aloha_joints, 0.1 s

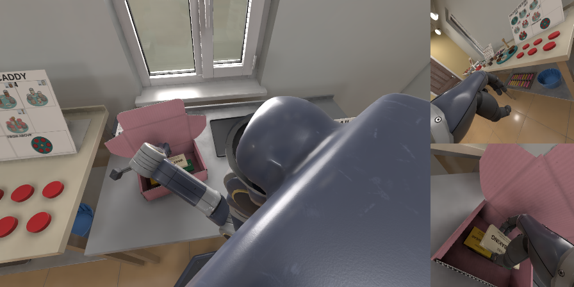R joints -5 6 -3 111 -29 -91 32, 435 -246 846, -8 -12 -99, 84 -55 0, 50, tips 15 14 124, 24 79 125, 6 79 126, -10 43 56, -22 42 51. L joints 31 -2 31 130 50 -90 -44, 354 365 950, 37 0 -93, -93 2 -37, 32, tips 15 -23 124, 24 -70 125, 7 -70 125, -10 -40 67, -21 -39 60. Torso joints 579. Base. Head -56 52. Camera 74 -62 1434, 34 -51 -79, -83 -56 0
[0.538, -0.041, 0.540, 2.266, 0.881, -1.567, -0.771, 0.33, 0.015, -0.023, 0.124, 0.024, -0.070, 0.125, 0.007, -0.070, 0.125, -0.010, -0.040, 0.067, -0.021, -0.039, 0.060, -0.095, 0.103, -0.049, 1.939, -0.501, -1.595, 0.551, 0.52, 0.015, 0.014, 0.124, 0.024, 0.079, 0.125, 0.006, 0.079, 0.126, -0.010, 0.043, 0.056, -0.022, 0.042, 0.051, 0.579, 0.000, 0.000, 0.000, -0.978, 0.909]

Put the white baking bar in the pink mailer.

[0.538, -0.041, 0.540, 2.266, 0.881, -1.567, -0.772, 0.33, 0.015, -0.023, 0.124, 0.024, -0.070, 0.125, 0.007, -0.069, 0.125, -0.010, -0.041, 0.067, -0.021, -0.039, 0.060, -0.099, 0.054, -0.052, 1.888, -0.510, -1.509, 0.601, 0.36, 0.016, 0.035, 0.121, 0.022, 0.069, 0.124, 0.006, 0.067, 0.123, -0.010, 0.043, 0.056, -0.021, 0.041, 0.051, 0.580, 0.000, 0.000, 0.000, -0.977, 0.909]
